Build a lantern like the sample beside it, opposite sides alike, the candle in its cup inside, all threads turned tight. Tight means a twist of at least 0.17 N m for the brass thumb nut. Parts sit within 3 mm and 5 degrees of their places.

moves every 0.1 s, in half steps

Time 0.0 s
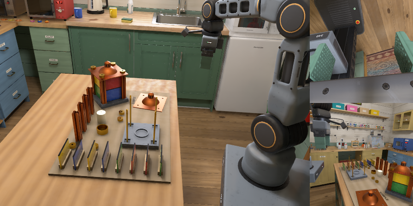C531 R558593480501600501526499597094e594532404

hold
B502500506
B508500520
R497500499 B516501539
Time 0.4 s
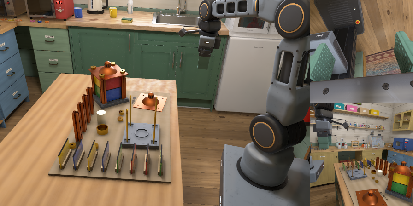C531 R553593478500600501522499598094e593532404

B522501553
B523501557
B522501553
B517501541
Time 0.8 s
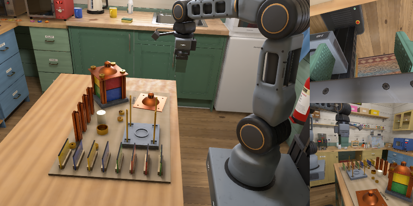C531 R529593469500600501505499600094e582532403

B510500522
hold
hold
hold
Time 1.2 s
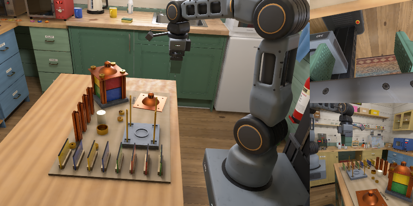C531 R526593467500600501503499600094e579532402

R500500500
hold
hold
hold
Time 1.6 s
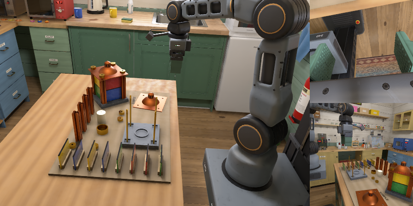C531 R527593467500600501503499600094e579532402

R478508503501502502460
R454518507499506504460
R427528515500510506460
R409534519501512508500
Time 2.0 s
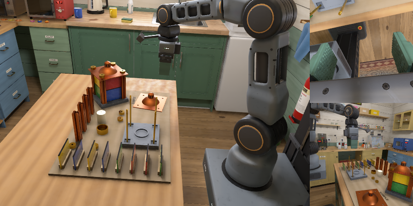C531 R515598469497600501509499600083e574533407

R398536518501512510460
R396538519501512510467
R398538518502512512500
R397538521502512512500
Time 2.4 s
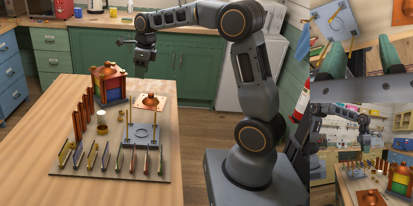C531 R495605473491600502517499599051e561539417

R399538520501512510500
R399538520501512510500
R399536520504512511500
R399538520504512511500
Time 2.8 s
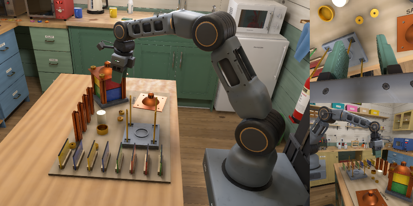C531 R470614478483598505527500596045e546548424

R396538519504512511500
R399538520504512511500
R409534519503512509500
R423528516503510508500
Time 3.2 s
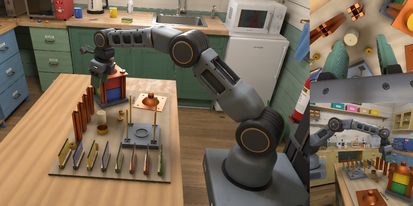C531 R449622482477597509535500594045e532564430

R447518512503506508500
R472510505
R488502502501502502500
hold
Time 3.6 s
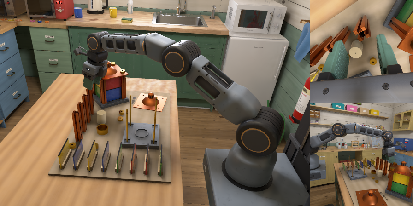C531 R443624483475596510538500593045e527572432

hold
hold
hold
hold
R492514507
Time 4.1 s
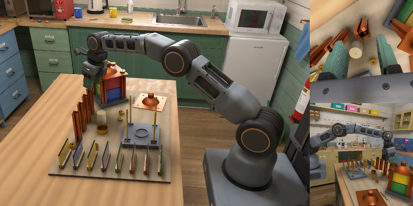C531 R443624483475596510538500593045e527572432

R485530512
R487542511
R491542505
R496540501
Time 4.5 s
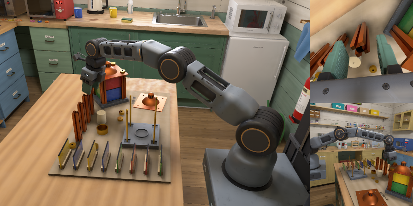C531 R441632485475596510538500593045e524579434

R498534501
R500520500
hold
hold
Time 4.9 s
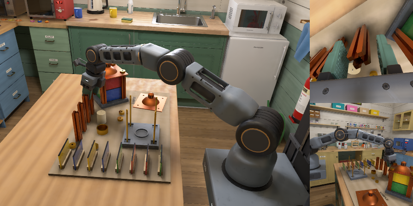C531 R441637485475596510538500593045e524580434

R500500500501500502460
R500500500501500502460
R500498500500500500460
hold
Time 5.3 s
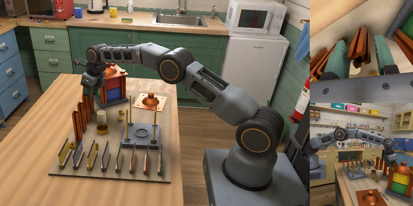C531 R441636485474596510538500593036e524579434

R500502500500500500464
hold
hold
hold
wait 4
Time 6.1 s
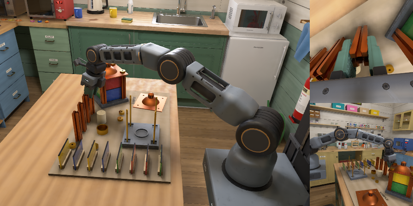C531 R441636485474596510538500593021e524579434

R500476500
R500450500
R500428500
R504426499
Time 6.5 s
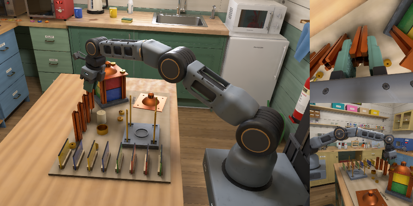C531 R441627485474596510538500593021e524578434

R521430495500498500500
R547442490500494500500
R573454484500492500500
R590466480500490500500
